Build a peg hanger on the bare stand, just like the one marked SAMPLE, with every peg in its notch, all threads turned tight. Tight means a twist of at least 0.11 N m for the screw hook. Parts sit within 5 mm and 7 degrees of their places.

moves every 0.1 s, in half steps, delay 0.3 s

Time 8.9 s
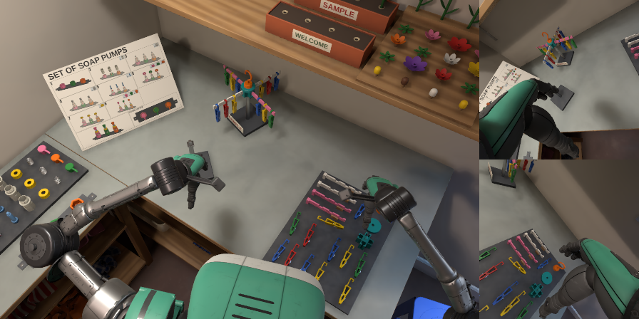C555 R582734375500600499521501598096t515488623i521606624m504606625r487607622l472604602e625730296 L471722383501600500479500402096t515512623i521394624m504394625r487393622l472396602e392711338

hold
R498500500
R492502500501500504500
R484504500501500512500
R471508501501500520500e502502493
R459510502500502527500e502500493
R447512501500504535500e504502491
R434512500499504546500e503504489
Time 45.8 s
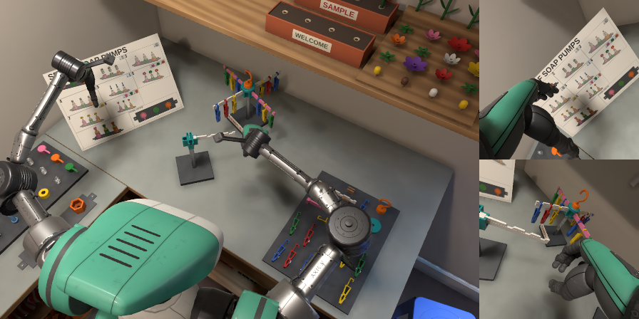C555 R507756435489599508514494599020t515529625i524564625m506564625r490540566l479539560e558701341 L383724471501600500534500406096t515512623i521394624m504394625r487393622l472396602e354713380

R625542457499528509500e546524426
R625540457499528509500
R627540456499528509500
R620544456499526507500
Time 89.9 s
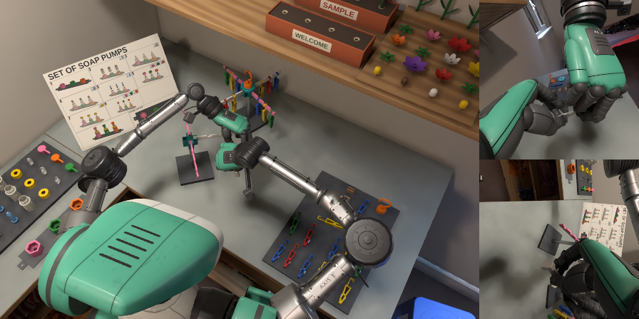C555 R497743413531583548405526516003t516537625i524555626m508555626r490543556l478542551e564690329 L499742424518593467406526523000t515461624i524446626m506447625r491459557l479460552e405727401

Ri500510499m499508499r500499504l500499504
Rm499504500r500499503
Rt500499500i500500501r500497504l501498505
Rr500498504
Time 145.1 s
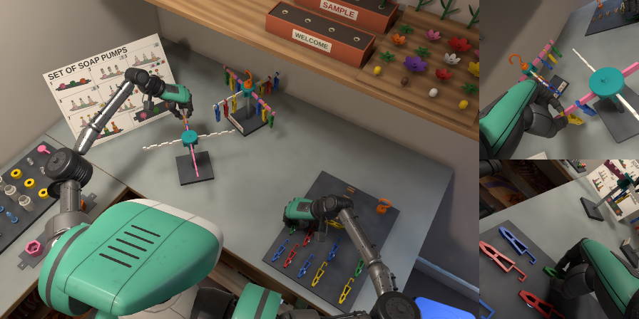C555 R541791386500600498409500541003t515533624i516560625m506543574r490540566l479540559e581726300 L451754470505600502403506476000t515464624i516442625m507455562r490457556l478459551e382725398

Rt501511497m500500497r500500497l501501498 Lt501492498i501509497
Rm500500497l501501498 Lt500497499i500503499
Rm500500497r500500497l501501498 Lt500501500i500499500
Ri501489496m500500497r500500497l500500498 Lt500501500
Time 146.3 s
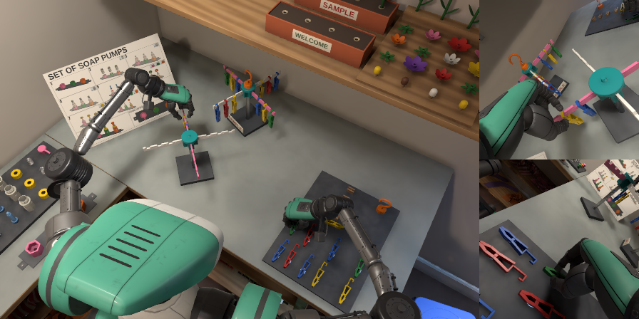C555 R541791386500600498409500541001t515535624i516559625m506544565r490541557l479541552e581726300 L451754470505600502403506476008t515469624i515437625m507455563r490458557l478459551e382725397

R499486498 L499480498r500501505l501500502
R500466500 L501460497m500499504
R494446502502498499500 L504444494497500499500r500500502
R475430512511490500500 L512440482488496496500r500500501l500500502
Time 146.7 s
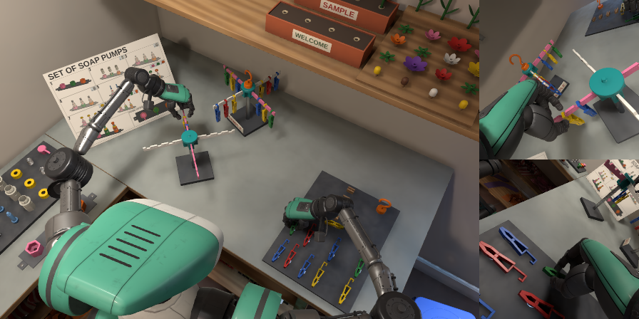C555 R541791386500600498409500541002t515535624i516559625m506545563r490542556l478542551e581726300 L451753470505600502403506476009t515470624i515436625m506458571r490460563l478461556e382725398

R454424525522478500500 L520446468477492492500
R428426540532468500500 L528452457470488490500l500500502
R410430549539462502500e492490544 L534454450465486488500
R399432553544458502500e489492554 L534458445463486487500
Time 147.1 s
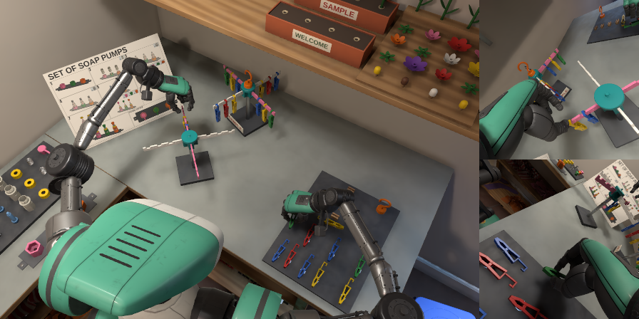C555 R538780388500600503407498537002t515535624i516559625m506545563r490543556l478542551e581724300 L453742468507600496404506474009t515470624i515436625m506457574r490460566l479461558e384721398

R399434555546456503500e485496560 L534458445463486487500e497494499
R400436557545456504500e479502566 L534460445463486489500
R403434558545456504500e472502571 L535456447465486488500
R402436556546456501500e469504573 L535462447463486487500
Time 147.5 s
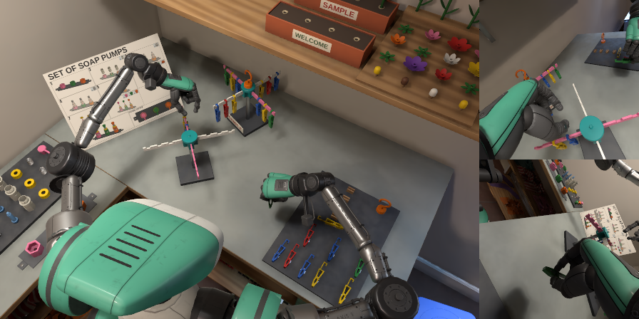C555 R522767398496596526401492513002t515535624i516559625m506545563r490543556l478542551e580722308 L459734458516596477407507465009t515470624i515436625m506457574r490460566l479461559e385719399

R402436556546456501500t502510497i501489496e462506573 L535466447465488488500
R404440557544458502500e457506575 L531484453473490491500
R414442554542460503500e453506571 L525500460483494494500
R436458539531472503500e462506552 L516514474
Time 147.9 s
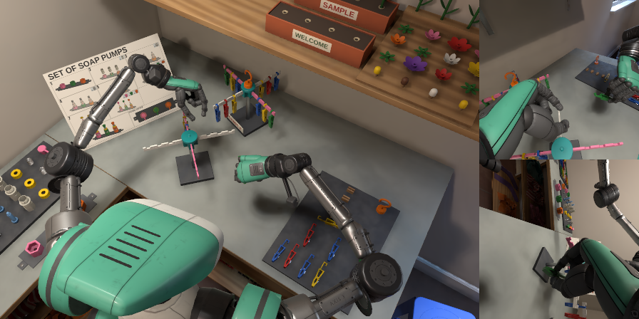C555 R499752412480581554404493475002t515535624i516559625m506545563r490543556l478542551e574722322 L468724445529584453412504453009t515470624i515436625m506457574r490460566l479461559e384719398

R459472523520482503500e475502529 L509510486
R484488509e490502513
R496496501
hold
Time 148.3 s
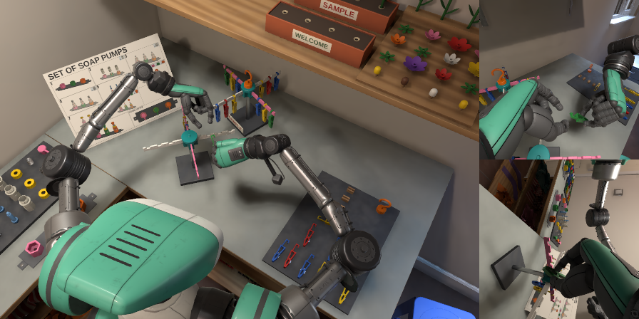C555 R483741422464566566413501451002t516535624i516559625m507545563r490543556l478542551e566723336 L472724438533577446414502449009t515470624i515436625m506457574r490460566l479461559e382721398

hold
L501504497499500498500
L504508494
L507514491499500498500
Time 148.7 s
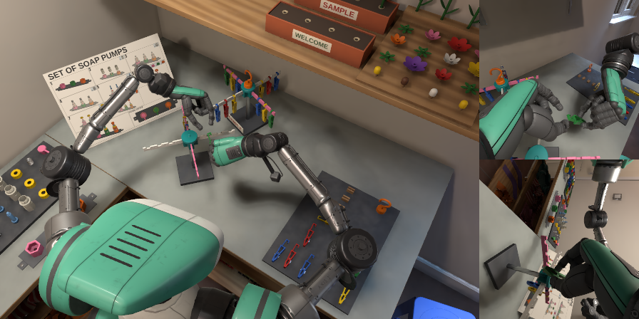C555 R481740423462564567414501449002t516535624i516559625m507545563r490543556l478542551e564723338 L473725438533577446414502449009t515470624i515436625m506457574r490460566l479461559e382722398

L508518488499502498500
L508520488
L506516489
L503510492
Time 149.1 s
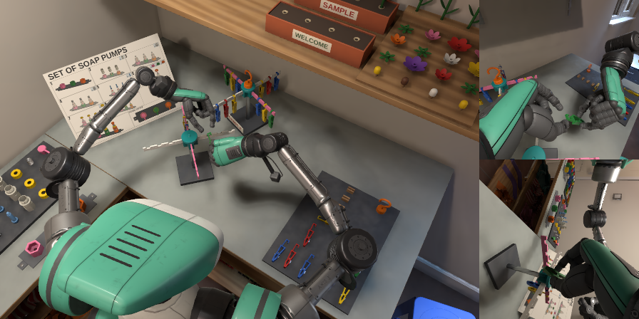C555 R481740423462564567414501450002t516535624i516559625m507545563r490543556l478542551e564723338 L474727436534577446414503449009t515470624i515436625m506457574r490460566l479461559e381723397

L502508495
hold
L501500497
hold
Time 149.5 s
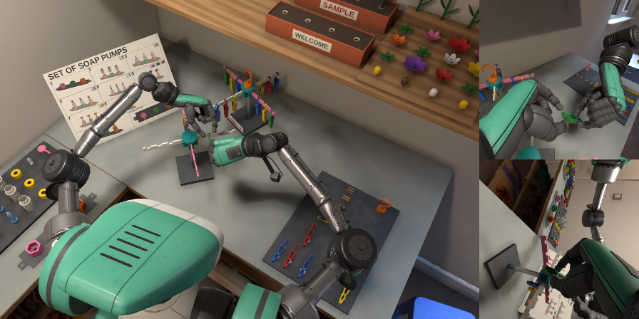C555 R481740423462564567414501450002t516535624i516559625m507545563r490543556l478542551e564723338 L475730434534576445413503450009t515470624i515436625m506457574r490460566l479461559e380725397

hold
Lt500498500i500503500
Lt500495500i500505500
Li500505500
Lt500496500i501506500
Lt500496500i501506500
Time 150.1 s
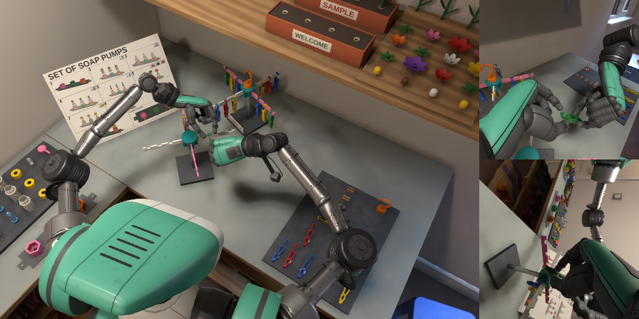C555 R481740423462564567414501450002t516535624i516559625m507545563r490543556l478542551e564723338 L475730434534576445413503450009t515470624i515436626m506457574r490460566l479461559e380726397

Lt500499500i500503500
Lt500496498i500505498
Lt501491497i501508496m500500497r500500497l500500498
R500498500 Lt501488496i502511496l501500497
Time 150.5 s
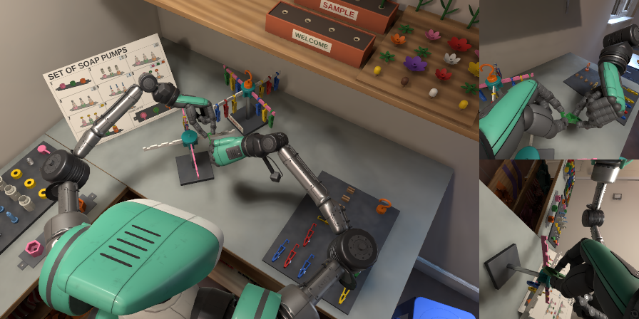C555 R481740423462564567414501450002t516535624i516559625m507545563r490543556l478542551e564723338 L475730434534576445413503450002t515466624i516441626m506457574r490460566l479461559e380726397

Li502510496m500500497r500500497
Lm500500497r500500497l501499497
Lm500500497r500500497
Lm500500497r500500497l500500498
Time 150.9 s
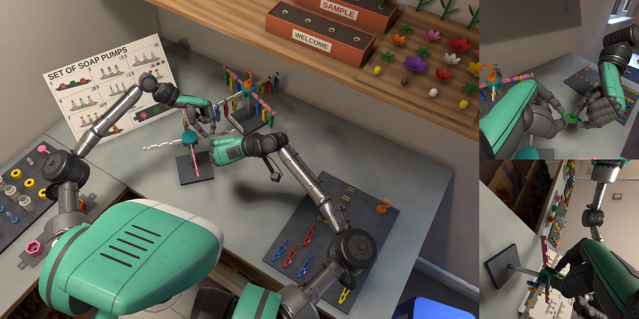C555 R481740423462564567414501450002t516535624i516559625m507545563r490543556l478542551e564723338 L475730434534576445413503450000t515465624i516443625m506456571r490460563l479461557e380726397

Rt500508498i501492498 Lm500500497r500500497l500500498
Rt500503499i500497499
Rt500499500i500501500 Lm500500497r500499498l500499498
Ri500501500
Rt500498500i500502500 Lm500500497r499499498l500499498
Rt501497500i500502500
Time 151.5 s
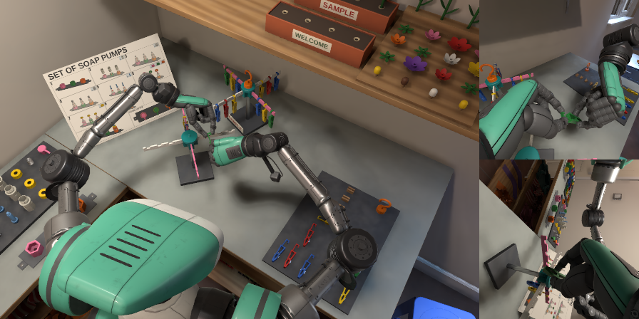C555 R481740423462564567414501450002t515535624i516560626m507545563r490543556l478542551e564723338 L475730434534576445413503450000t515465624i516443625m506456567r491460559l479460554e380726397

Rt500497500i499502500
Rm500500501 Lt502489497m500499499r500498499l500499499
Ri500501500m500501503r500500503l500498504
Rt500499500m500500505r500497506l500499503
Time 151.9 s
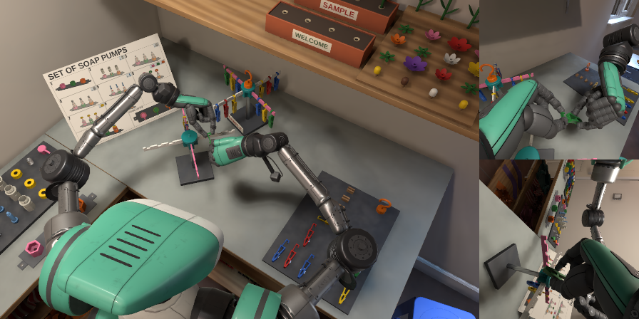C555 R481740423462564567414501450006t515532624i516562626m507545563r490543556l478542551e564723338 L475730434534576445413503450000t515465624i516443625m506456564r490459557l478459552e380726397

Ri500501500m500499504r500498504l501497504
R502496495m500498507r500498506l501499504
R506490489m500499505r500499505l501499504
R519482477501498497500m500500505 L498498501
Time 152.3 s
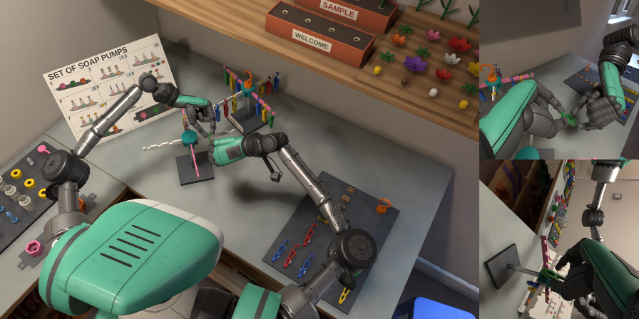C555 R481740423462564567414501450009t515530624i515564626m507545566r490542559l478540554e564723338 L475730434534576445413503450001t515465624i516443625m506455563r490457556l478458551e380726397

R534480467500498496500r500500502l500500502 L497496503
R562498467496494489500 L485484512506502504500
R590522471492490480500e523490467 L473474524512506508500
R611542475490486474500e522490468 L459464538517510510500
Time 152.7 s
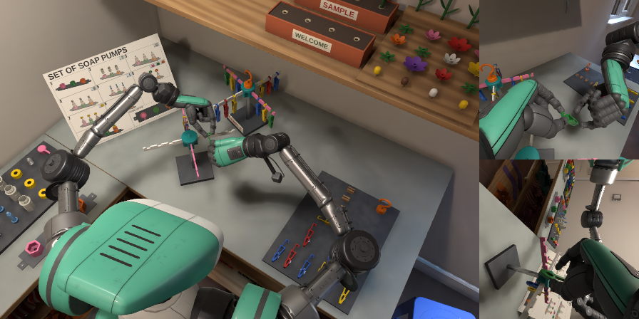C555 R483739421462564567414502449009t515530624i515565626m507543572r490540565l479539558e566723336 L475730434534576445413503450001t515465624i516443625m506455563r490457556l478458551e380726397

R620548476486486471500e517490472 L452462547520512512500
R621552473483484472500e513494478 L448464553522512513500
R620550472480484471500 L445472556525512514500
R621554469478482472500 L446486558526512516500
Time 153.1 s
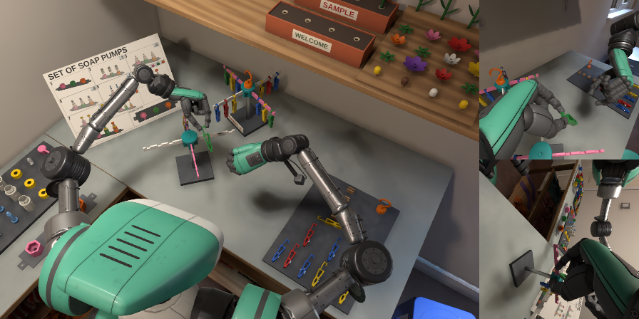C555 R500742414466571562418510444009t515530624i515565626m507544574r490540566l479539559e571721329 L470726439529581449412502453001t515465624i516443625m506455563r490457556l478458551e382722398

R621552469478482472500 L446496560525512514500t503489496i501510497
R620554467476482473500e500494500 L448510559527510513500
R617552464473482474500e497492503 L449522557526510511500
R616552462471482475500e494494511 L453536555525508509500
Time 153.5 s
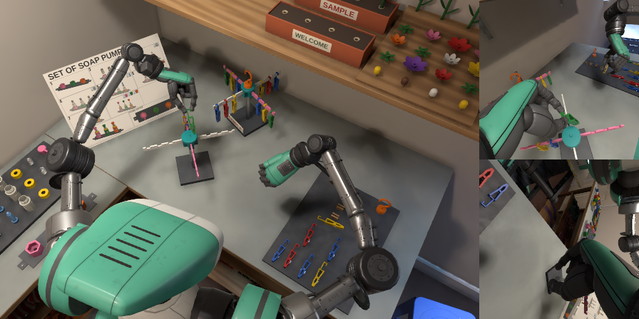C555 R524752408474583549427517433009t515530624i515565626m507544574r490540566l479539559e573721325 L458721451517591462408501461001t515465624i516443625m506455563r490457556l478458551e387714399

R616554460469482476500 L459548553523508508500t500491497
R612550462467482477500 L465558548520506507500
R606550462468484478500e483494528 L470562544519506505500
R594550465468484480500e478478532 L475568540519504503500
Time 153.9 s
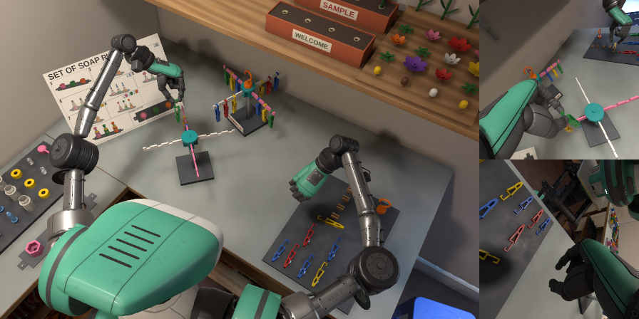C555 R549763400484594531439515422009t515530624i515565626m507544574r490540566l479539559e573720326 L448725463507597477405499468000t517464624i516442626m506455563r490457556l478458551e390710399

R582550467472486483500e475476534 L484568535516504502500
R556550478480490487500e477492529 L500560526510502503500
R532552487e486508519 L516548517505500502500
R513542495496498495500e491512510 L521534509503500501500
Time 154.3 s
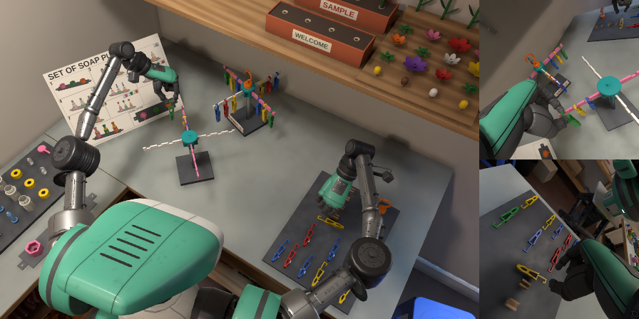C555 R570774391494599508450504413009t515530624i515565626m507544574r490540566l479539559e570719331 L441738473502600490404500472000t516464624i516442626m506455563r490457556l478458551e390714400

R504526499e494510502 L517518504
hold
L502500499
hold
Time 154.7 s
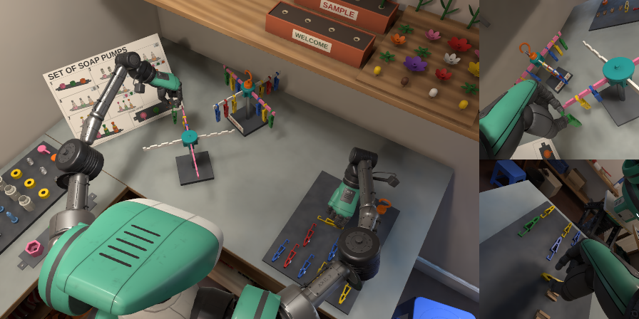C555 R579783388500600499454499411009t515530624i515565626m507544574r490540566l479539559e566719335 L443749478501600495404500473000t516464624i516442626m506455563r490457556l478458551e391718400

R501500497
Lt500491498i502512496
R499504498 L503500501500500496500
R499508498 L503500503499500492500
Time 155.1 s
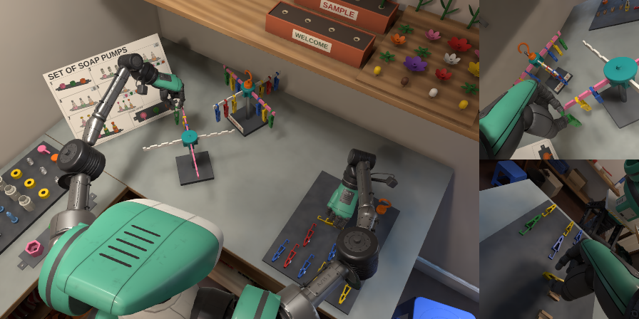C555 R578785388501600499455499411009t515530624i515565626m507544574r490540566l479539559e566720336 L444750478501600495404500473000t516464624i516442626m506455563r490457556l478458551e392719400

R499516498 L506502504497500486500
R499520498502500499500 L510502504496500484500
R499522498 L512506504
R500518500 L512506502499500496500
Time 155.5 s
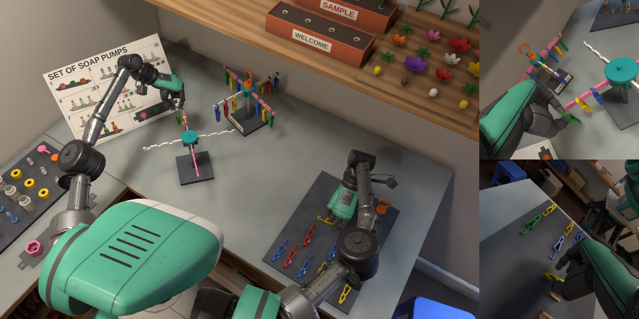C555 R579786388501600499455499411009t515530624i515565626m507544574r490540566l479539559e566720335 L444750478504600495404502473001t515465624i516443625m506455563r490457556l478458551e392719400

R500512500 L512504502499500498500
R500506500 L512502502
L512502502
L509500501
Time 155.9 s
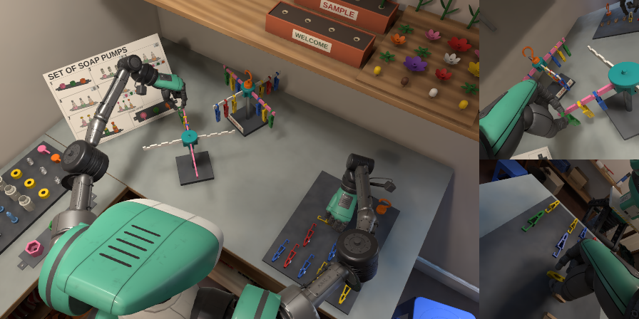C555 R579790387501600499455500411009t515530624i515565626m507544574r490540566l479539559e566722335 L447751479511599493404508473001t515465624i516443625m506455563r490457556l478458551e394720401

L504500500
Lt501489496i502510496
hold
hold
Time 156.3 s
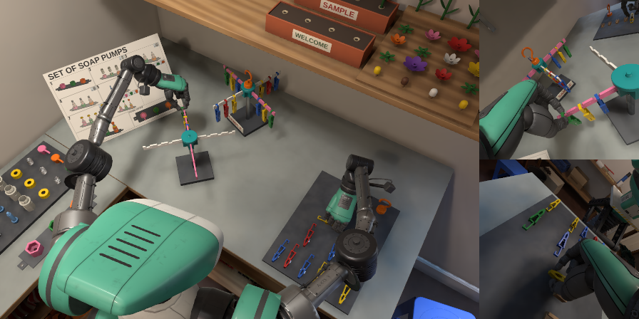C555 R579791388501600499455500411009t515530624i515565626m507544574r490540566l479539559e566723335 L449752479511599493404509473001t515465624i516443625m506455563r490457556l478458551e396720401

hold
L503498501501502502500
L504496500500504506500
L509496501501504508500
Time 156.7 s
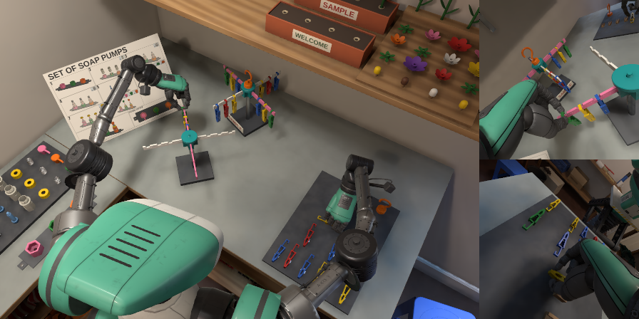C555 R579791387501600499455500411009t515530624i515565626m507544574r490540566l479539559e566722335 L449752479511599493404509473000t515464624i516443625m506455563r490457556l478458551e397720401

L507496501501504508500
L504498500
hold
hold
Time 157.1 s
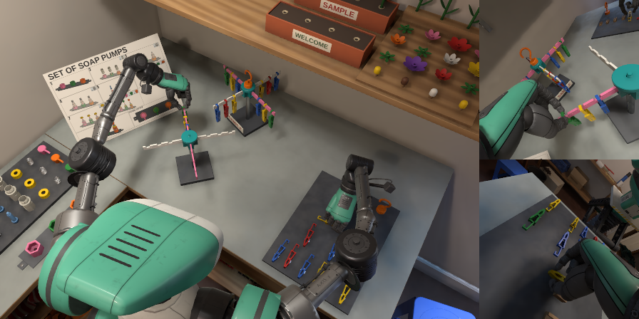C555 R579791387501600499455500411009t515530624i515565626m507544574r490540566l479539559e566722335 L450752479508599493403506475000t515464624i516443625m506455563r490457556l478458551e400718401

hold
Rt499502500i500496500 L499502498
Rt500504500i501494500 L501504497500502500500
Rt500504500i501494500 L502508499499502498500
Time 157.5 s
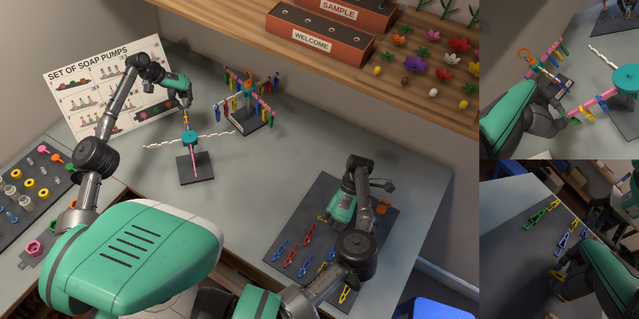C555 R579791387501600499455500411009t515530624i515565626m507544574r490540566l479539559e566722335 L450752480506600493403504476000t515464624i516443625m506455563r490457556l478458551e402717401

Rt500504500i501493500 L502510499499502498500
Rt500504500i501494500 L497510499
Rt500500499i500497499 L492508497
Rt501505498i501494497r500500499l500500499 L490506497
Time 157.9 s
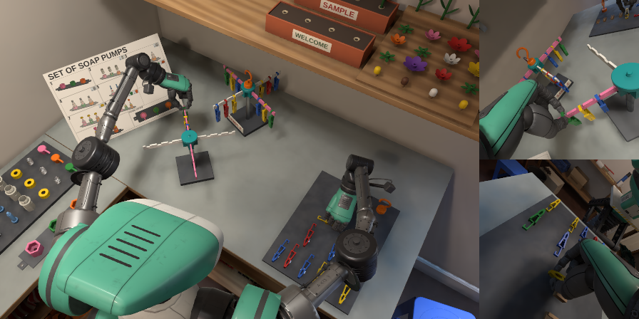C555 R579791387501600499455500411004t515533624i516559626m507544574r490540566l479539559e566722335 L450752479506600493403504477000t515464624i516443625m506455563r490457556l478458551e402717401

Rt501509497i501491496m500500497r500500497l501500497 L493504499
Rt501511497i501490497
Rt501511497i501491497m500500497r500500497l501501497
Ri502490497m500500497r500500497l501501497
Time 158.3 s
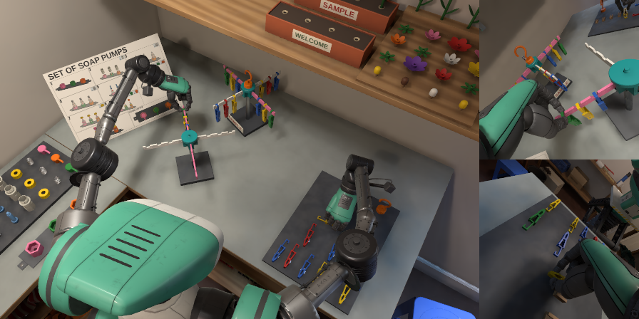C555 R579791387501600499455500411002t515533624i516556626m507544574r490540566l479539559e566722335 L449754479506600493403505477000t515464624i516443625m506455563r490457556l478458551e400719401

Ri502490496m500500497
Rt501511497m500500497r500500497l500500498 Lt501492498i501508498
Rm500500497r500500497l500500498 Lt500497499i500503499
Rm500500497l500500498 Lt500501500i500499500
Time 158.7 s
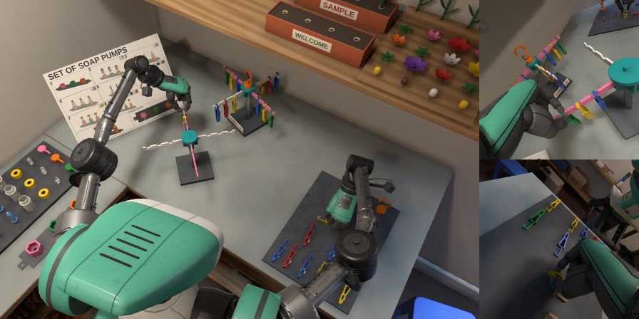C555 R579791387501600499455500411001t515534624i516556626m507544570r490540562l479540555e566722335 L449755479506600493403505477000t515464624i516443625m506455563r490457556l478458551e400719401

Ri501489496m500500497r500501498l500501498 Lt500501500
Lt500502500i500498500
Rm500501498r500501499 Lt500502500i500498500
Lt500504500i499496500
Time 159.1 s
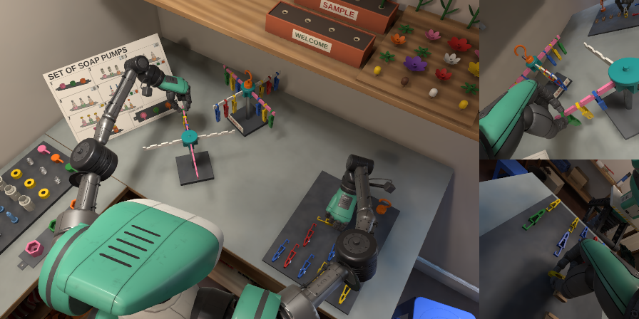C555 R579791387501600499455500411000t515535624i516556625m507544566r490540559l479540553e566722335 L449755479506600493403505477002t515465624i516442626m506455563r490457556l478458551e400719401

Rm500501498r499501499l500501499 Lt500503500m500500502r500501502l500501501
Li499497500m500500504r500503503l501503503
Lt500501500m500501504r500502506l500501504
Rr500501499 L499498498m500501507r500501504l501502504
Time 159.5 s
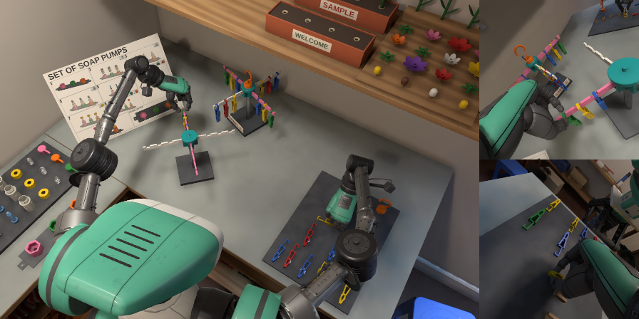C555 R579791387501600499455500411001t515535624i516556625m507545564r490541557l479541552e566722335 L449755479506600493403505477006t515468624i516439626m506455563r490457556l478458551e400719401

R500494500 L499492498m500500505r500500503l501501506
R500486500 L499482496t500501500m500499504r500500502
R500466500 L500460494502500499500m500500502r500500502l500500503
R496448501504502500500 L502444488502496499500m500500502r500500502
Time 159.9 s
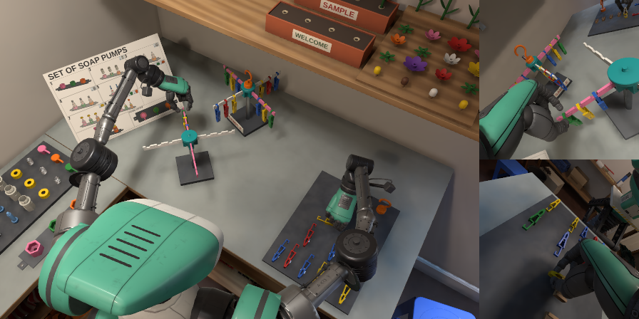C555 R579791387501600499455500411001t515535624i516556625m507545563r490542556l478542551e566722335 L449755479506600493403505477009t515470624i515436626m507456568r490460561l478460555e400719401

R480430510516506496500 L514436481493480499500r500500502l500500501e471482497
R461424520530510490500 L525438475480464497500m500500502r500500502e473482496
R436422534551516482500e540448428 L537442468468452495500r500500502
R419428545567524478500e538454418 L543446468463444493500
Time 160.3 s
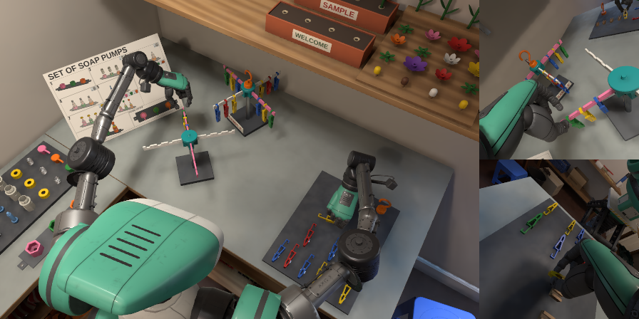C555 R578785388501600500454501411001t515535624i516556625m507545563r490542556l478542551e567720334 L449748478507600493403505476010t515471624i515436626m507456572r490460564l479461559e398717401

R407428552577526476500 L545446467460440492500
R401430554579528477500 L545448467458438493500
R399430555579526477500 L545448467458436493500
R400432557579526477500 L547448466458436493500
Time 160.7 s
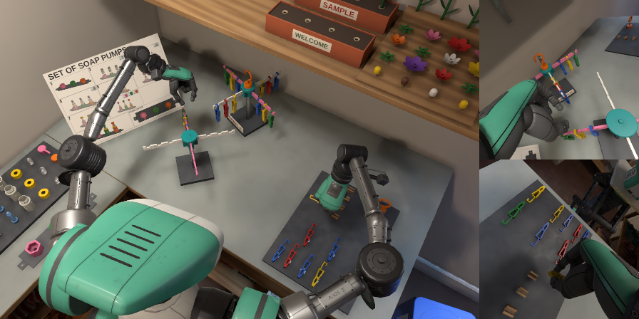C555 R568770396514594531447533422001t515535624i516556625m507545563r490542556l478542551e575710321 L456736472514597478415500447010t515471624i515436626m507456574r490460566l479461560e393714400

R401436559579526477500e492476512 L546448464458436493500
R401438561579526477500e477472539 L546446464457436494500
R402440563577524476500 L545446463457436494500
R401438565577524476500 L547444462458436493500
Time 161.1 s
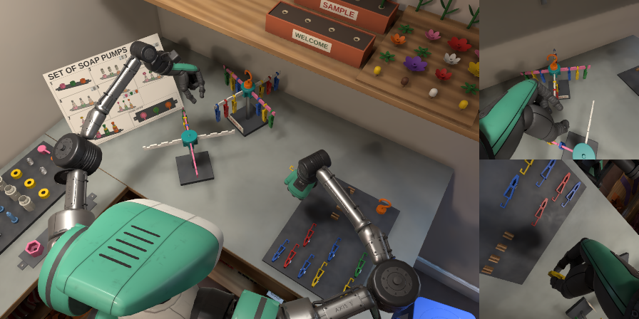C555 R549755408539561569446576463001t515535624i516556625m507545563r490542556l478542551e577707313 L466725465532587462445484418010t515471624i515436626m507456574r490460566l479461560e392711400

R402440567578524475500 L548450459458436493500e514468497
R401440570581526476500 L547452462458438493500e520466496
R403440571581526476500 L544470465467452494500e519480499
R408444567575524477500 L541490473479470496500e514492499
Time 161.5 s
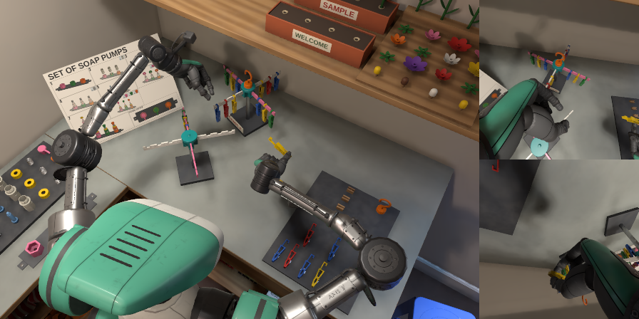C555 R531741421559512580460590517001t515535624i516556625m507545562r490542556l478542551e571702325 L477713457555572458483460410010t515471624i515436626m507456574r490460566l479461560e393706399

R431460549555518482500 L528506483490486497500
R458470530536512488500 L518504491
R483490511 L509506494
Rt503511497i502490497r500501500 L505500496500500500500
